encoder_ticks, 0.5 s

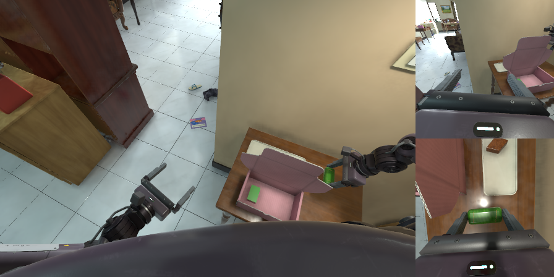R joints -18 65 3 73 -66 0 4, 339 -523 918, 15 27 -95, 87 -49 0, 79. L joints 41 60 -122 121 52 -5 -149, 351 62 1048, 70 -66 -25, -70 -70 -10, 110. Torso joints 925. Base. Camera 123 -11 1623, 54 -6 -84, -12 -99 0
1841,2788,2087,2876,1296,2052,2089,79,2519,2729,662,3427,2638,1992,353,110,925,0,0,2048

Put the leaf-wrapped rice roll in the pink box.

1465,2640,2468,3079,1244,1995,2043,78,2520,2731,662,3430,2636,1992,354,110,924,0,0,2048
